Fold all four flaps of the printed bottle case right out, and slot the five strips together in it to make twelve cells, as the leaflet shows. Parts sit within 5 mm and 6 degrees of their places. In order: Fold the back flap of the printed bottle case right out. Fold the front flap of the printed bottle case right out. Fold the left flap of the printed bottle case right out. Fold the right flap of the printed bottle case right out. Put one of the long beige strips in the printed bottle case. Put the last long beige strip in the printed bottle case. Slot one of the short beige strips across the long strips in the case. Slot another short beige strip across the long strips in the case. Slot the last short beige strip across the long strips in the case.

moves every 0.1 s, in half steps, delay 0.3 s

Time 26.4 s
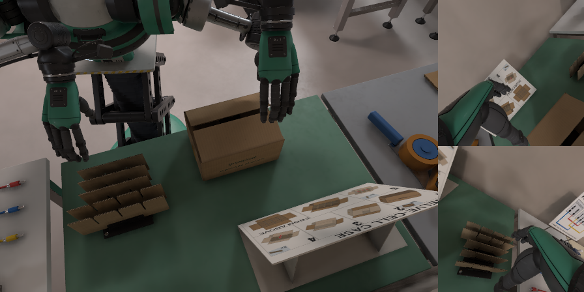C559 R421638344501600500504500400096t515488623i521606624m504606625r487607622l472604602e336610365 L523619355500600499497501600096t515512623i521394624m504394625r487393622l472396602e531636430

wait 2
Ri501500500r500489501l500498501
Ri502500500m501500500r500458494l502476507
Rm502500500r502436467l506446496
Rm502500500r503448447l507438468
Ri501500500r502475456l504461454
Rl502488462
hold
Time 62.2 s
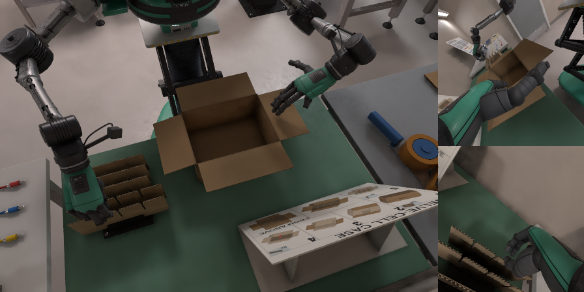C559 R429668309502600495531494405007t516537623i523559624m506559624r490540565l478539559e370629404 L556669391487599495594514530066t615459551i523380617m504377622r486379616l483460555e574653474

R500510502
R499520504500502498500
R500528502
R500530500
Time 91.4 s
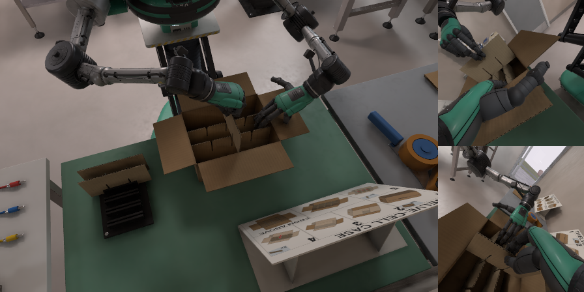C559 R506656374509600503596490527000t515539624i523552626m506553625r490543556l478542551e403630392 L544683388487599495595514529066t615459551i523380617m504377622r486379616l483460555e569659474

R500540500e495510503
R500538500
R500540502
R500544502
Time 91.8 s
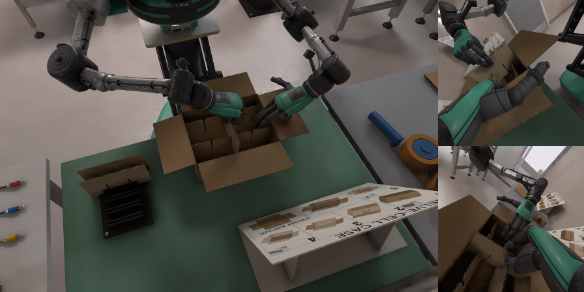C559 R505665374509600503596490526000t515539624i523552626m506553625r490543556l478542551e402634393 L544684388487599495595514529066t615459551i523380617m504377622r486379616l483460555e569660474

R500550502
R500550500
R500534500
hold
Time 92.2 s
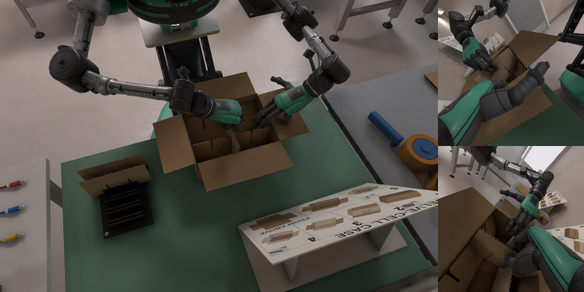C559 R506671374510599503596490526000t514539624i523552626m506553625r490543556l478542551e401637394 L544683388487599495595513529066t615459551i523380617m504377622r486379616l483460555e569659474

R498528500
hold
R498526500
R500516502498500500500
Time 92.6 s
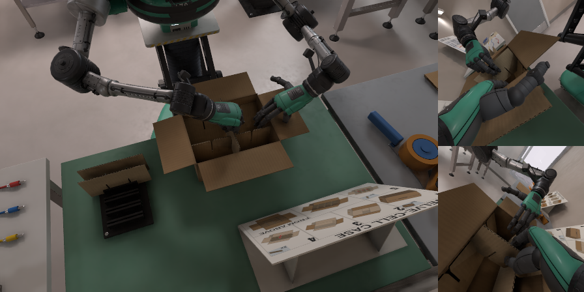C559 R506675374510599502596489526000t515538624i523551625m506552625r490544555l478542551e401639395 L544683389487599495595513529066t615459551i523380617m504377622r486379616l483460555e569659474

R500504502495500497500
R500494500497500495500
R500486500498500498500
R502478500
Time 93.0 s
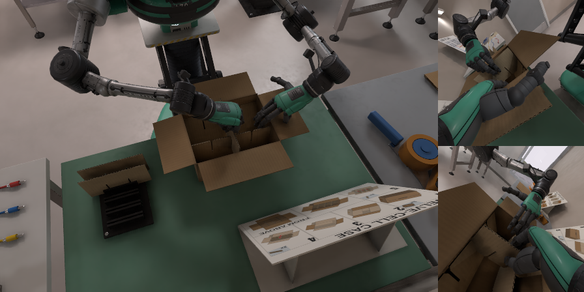C559 R506675374511599500596490527000t515539624i523552625m506552625r490544555l478542551e401639395 L544683388487599495595514529066t615459551i523380617m504377622r486379616l483460555e569660474

R500470500
R500466500
R500462500
R500460500e502478492
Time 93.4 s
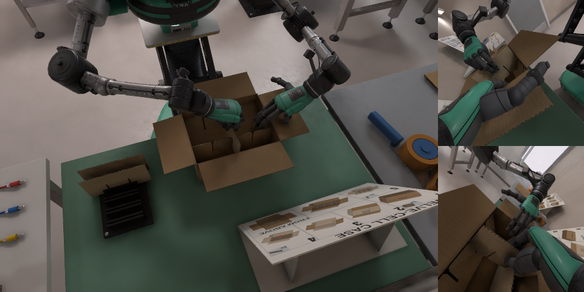C559 R506672374512599498596488527000t515539624i523552626m506553625r490543556l478542551e400638395 L544683388487599495595514529066t615459551i523380617m504377622r486379616l483460555e569660474

R500460500
R500460500
R500462502
R500476500
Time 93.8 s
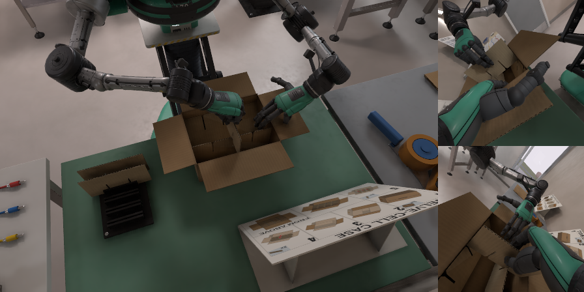C559 R506664374512599498596488527000t515539624i523552626m506553625r490543556l478542551e400635394 L544683388487599495595514529066t615459551i523380617m504377622r486379616l483460555e569660474

R500492500
hold
hold
R500480502
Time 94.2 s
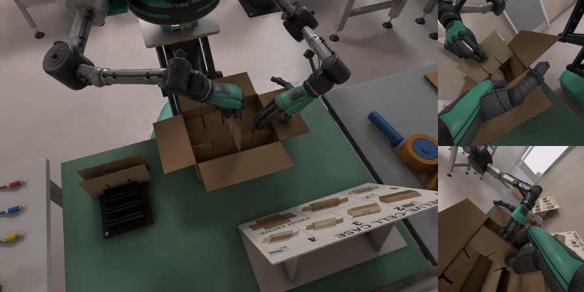C559 R506657374512599499596488527000t515539624i523552626m506553625r490543556l478542551e400632393 L544683388487599495595514529066t615459551i523380617m504377622r486379616l483460555e569660474

R500464502500502500500
R498468502500514500500
R495486503500528500500
R495498505500534500500
R495500505500534500500e475488503
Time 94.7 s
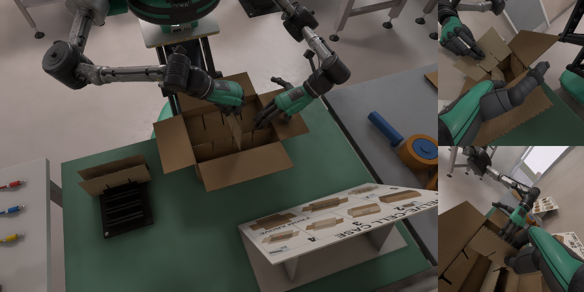C559 R506654374513599498596488527000t515539624i523552626m506553625r490543556l478542551e401630392 L544683388487599495595514529066t615459551i523380617m504377622r486379616l483460555e569660474

R495500505500534500500
R495498505500536500500t502511496i499494498m499494497
R495500505500536502500
R495500503500536502500
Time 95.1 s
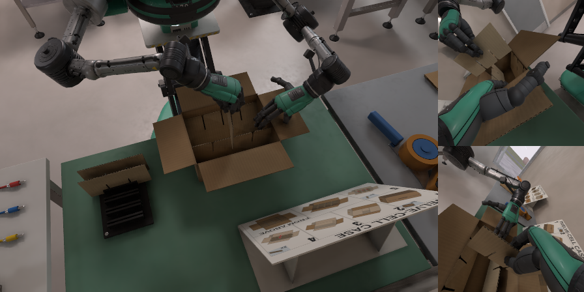C559 R505652375512599496599489508000t515539624i523552626m506553625r490543556l478542551e396628393 L544683388487599495595514529066t615459551i523380617m504377622r486379616l483460555e569660474

R495500505500536500500
R495500505500536500500
R495500505500536502500
R495500505500534502500
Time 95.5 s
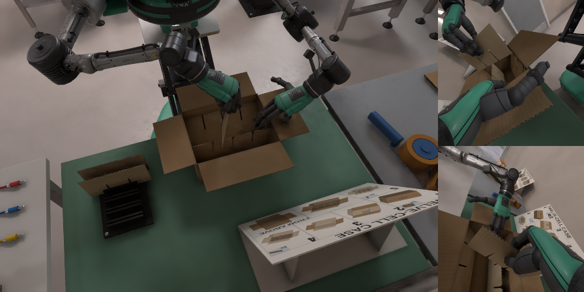C559 R504652375509599493597489478000t515539624i524552626m506552625r490543556l478542551e393626393 L544683388487599495595514529066t615459551i523380617m504377622r486379616l483460555e569660474

R495500505500534502500e509490496
R495500505500536502500
R495498503500536500500
R495500505500536500500
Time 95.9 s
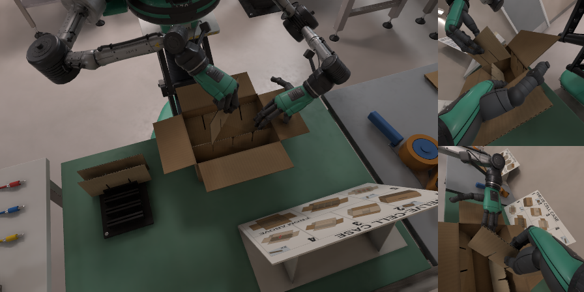C559 R502652376507599491588490454000t515539624i524552626m506552625r490543556l478542551e394626393 L544683388487599495595514529066t615459551i523380617m504377622r486379616l483460555e569660474

R495500505500534502500
R495500505500534502500
R495500503500536502500
R495500503500536502500
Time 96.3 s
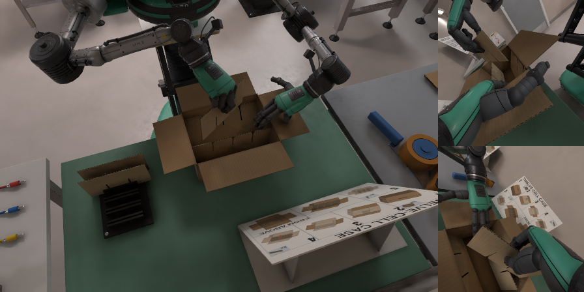C559 R501652377504599490573490432000t515539624i524552626m506552625r490543556l478542551e397625392 L544683388487599495595514529066t615459551i523380617m504377622r486379616l483460555e569660474

R495500505500536502500e532490495
R495500505500536502500
R495500503500534502500
R497500503500532502500
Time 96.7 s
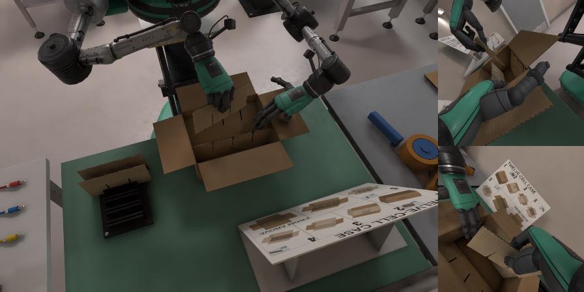C559 R500653378501599489556491417000t515539624i524552626m506552625r490543556l478542551e403624391 L544683388487599495595513529066t615459551i523380617m504377622r486379616l483460555e569660474

R497500503500520502500i498493497
hold
R500498500500502500500
hold
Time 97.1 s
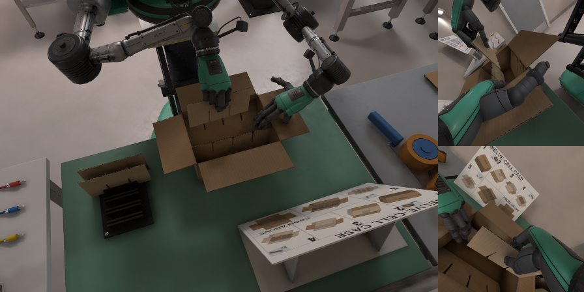C559 R499653379497599490530491405000t515539624i524552626m506552625r490543556l478542551e409623390 L544683388487599495595514529066t615459551i523380617m504377622r486379616l483460555e569660474

hold
R498512502
R496528501
R498546502
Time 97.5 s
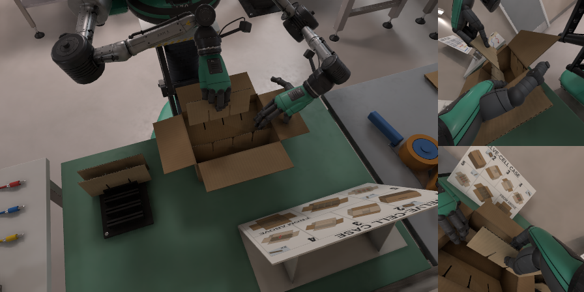C559 R499653379497599490526491404000t515538624i523551625m506552625r490543556l478542551e411623390 L544683388487599495595514529066t615459551i523380617m504377622r486379616l483460555e569660474

R500558502
R500568502e495524505
R500574502e494524507
R500572500e494526507
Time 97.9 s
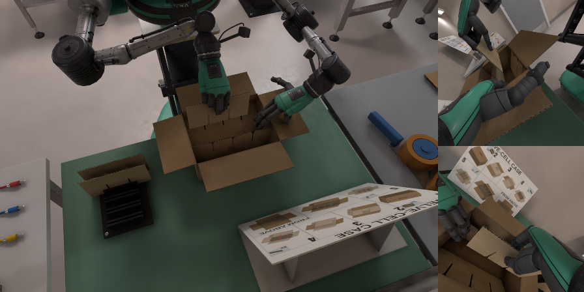C559 R498658379496599490526491404000t515538624i523551625m506552625r490543556l478542551e410626391 L544683388487599495595514529066t615459551i523380617m504377622r486379616l483460555e569660474

R498564500
R498552502
R500536502
R500520502504500501500
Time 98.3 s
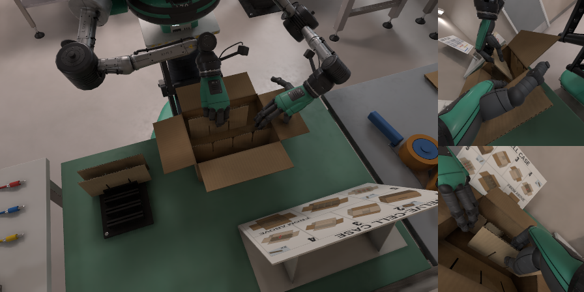C559 R498673379496599490526491404000t515538624i523551625m506552625r490543556l478542551e409631392 L544683388487599495595514529066t615459551i523380617m504377622r486379616l483460555e569659474

R499508504510502502500
R499502504513502505500
R499500506513502505500
R499500504513506505500
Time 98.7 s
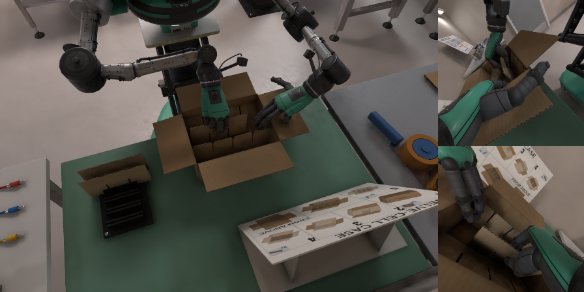C559 R498682379496599491526492404000t515538624i523551625m506552625r490543556l478542551e408635393 L544683388487599495595514529066t615459551i523380617m504377622r486379616l483460555e569660474

R498502502514512503500
R498502502514514503500
R496500501514514503500
R498498502508510502500
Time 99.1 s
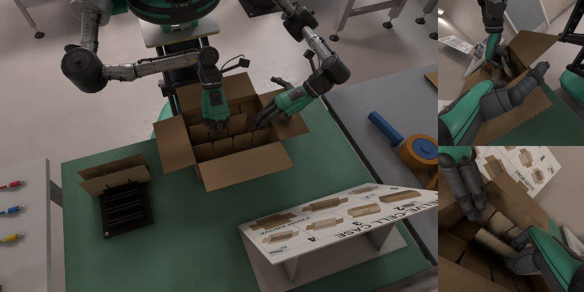C559 R498682380493600500524502403000t515538624i523551625m506552625r490543556l478542551e410636393 L544683388487599495595514529066t615459551i523380617m504377622r486379616l483460555e569660474

hold
hold
hold
R502500490512502503500
